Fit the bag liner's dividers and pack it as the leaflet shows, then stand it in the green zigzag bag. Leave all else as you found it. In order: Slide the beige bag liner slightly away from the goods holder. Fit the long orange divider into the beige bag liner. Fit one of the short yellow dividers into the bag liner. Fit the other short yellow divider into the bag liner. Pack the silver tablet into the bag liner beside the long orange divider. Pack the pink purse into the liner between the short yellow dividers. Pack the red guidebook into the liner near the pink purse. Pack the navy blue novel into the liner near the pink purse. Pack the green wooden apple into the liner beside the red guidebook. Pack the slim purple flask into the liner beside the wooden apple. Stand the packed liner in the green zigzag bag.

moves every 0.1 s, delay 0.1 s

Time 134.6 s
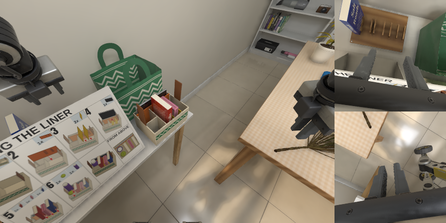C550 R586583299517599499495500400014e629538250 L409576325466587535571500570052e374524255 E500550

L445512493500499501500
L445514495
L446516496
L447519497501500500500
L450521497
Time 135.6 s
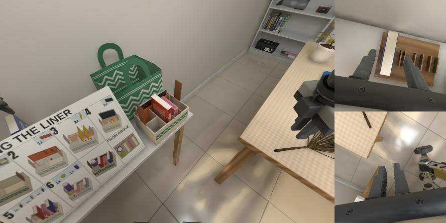C550 R586583299517598499495500400014e629538250 L365594321464587535570500572052e371538232 E500550

hold
L500512501500500500492
L500524501
L500530500
L501530500
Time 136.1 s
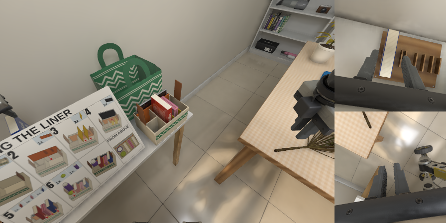C550 R586583299517598499495500400014e629538250 L365600321464587535570500572044e370537234 E500550

L501527500
L500522500
L500512500
hold
hold
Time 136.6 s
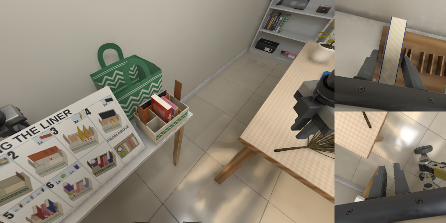C550 R586583299517598499495500400014e629538250 L365611322464587535570500572044e370536237 E500550

L500500500500500500460
L500500500500500500460
L500500500500500500475
hold
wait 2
L500485500
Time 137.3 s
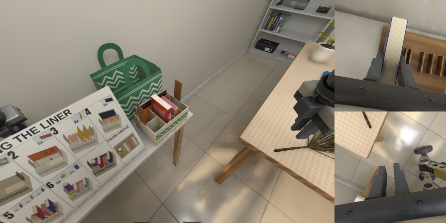C550 R586583299517598499495500400014e629538250 L365611322464587535570500572026e370536237 E500550

L500469500
L500456500
L501449500501500500500
L500445500
L500444501
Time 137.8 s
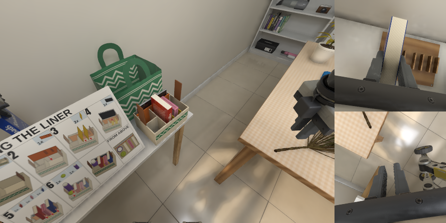C550 R586583299517598499495500400014e629538250 L365588321464587535570500572026e371537231 E500550

L501443501
L504443501
L510445502
L518447503
L528452503
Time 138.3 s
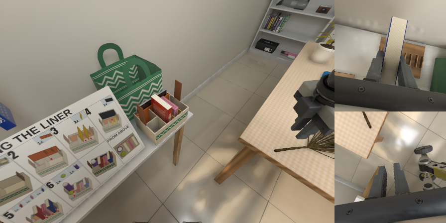C550 R586583299517598499495500400014e629538250 L370559322464587535570500572026e370533237 E500550

L536459504501500500500
L544467505
L549474506
L553480506501501500500
L554484506501501499500
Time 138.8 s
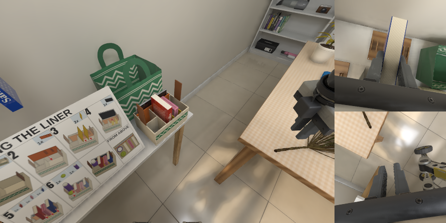C550 R586583299517598499495500400014e629538250 L394542324465586536570499571026e373523252 E500550

L554487507e514474533
L555490509
L556492510501501499500
L556494511501501499500e526471533
L555496512e530464528
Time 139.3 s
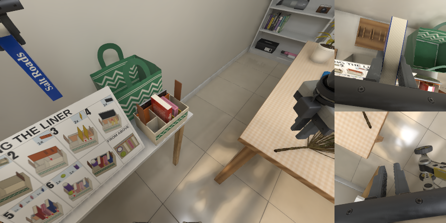C550 R586583299517598499495500400014e629538250 L423537329466587537571497571026e384509270 E500550

L554498513501500500500e535465527
L554502514501501499500e538470526
L554504515501501499500e541477527
L554506516e543485529
L553509517e545492529
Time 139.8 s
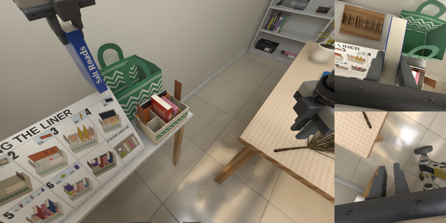C550 R586583299517598499495500400014e629538250 L453539336467586538571496570026e405495286 E500550

L552512519501501499500e545497527
L551514519502501499500
L550516520
L549518521
L548520521
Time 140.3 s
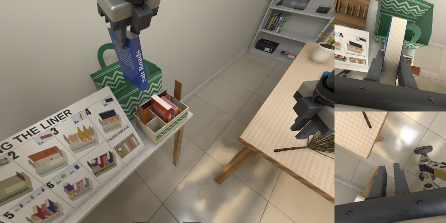C550 R586583299517598499495500400014e629538250 L480547347468586539571495570026e431496299 E500550

L547521521501501499500
L547521522
L545521522
L538518518502501500500
L528513514
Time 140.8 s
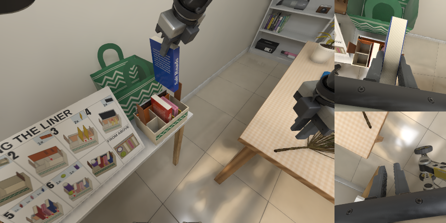C550 R586583299517598499495500400014e629538250 L504558357469586540572494569026e456506304 E500550

L515506508
hold
hold
hold
hold
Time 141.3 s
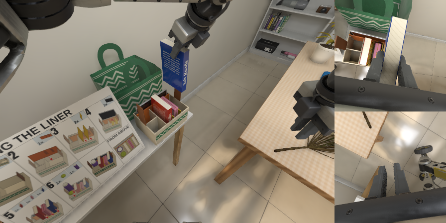C550 R586583299517598499495500400014e629538250 L508560359469586541572493569026e461508304 E500550

hold
L501512501
L501526502
L502539502499500500500
L503545503
L503547502
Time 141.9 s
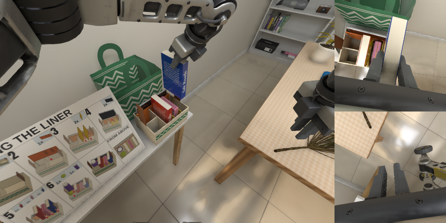C550 R586583299517598499495500400014e629538250 L509578361469586540572493569026e463516306 E500550

L502544502
L502540502
L502538501
L502538501
L502537501
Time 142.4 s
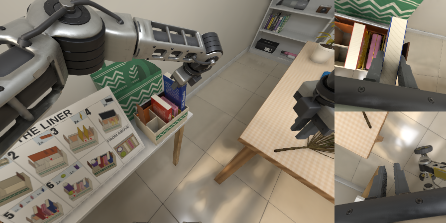C550 R586583299517598499495500400014e629538250 L510598361469586540572493569026e466529307 E500550

L502531502
L501525501
L501520501
L501516501
L500509500
